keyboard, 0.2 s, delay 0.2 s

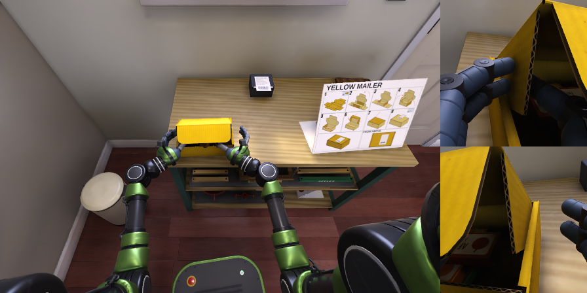R 40 658 528, -26 4 96, 96 7 26, 90, tips 0 -54 145, 12 53 147, -12 53 146. L -173 658 526, 22 4 98, 97 -7 -21, 0, tips 0 9 144, 12 -7 145, -12 -9 146. Base. Head -8 55. Camera 764, 0 82 57, 100 0 0

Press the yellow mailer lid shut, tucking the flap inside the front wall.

R> d21 f1 s16
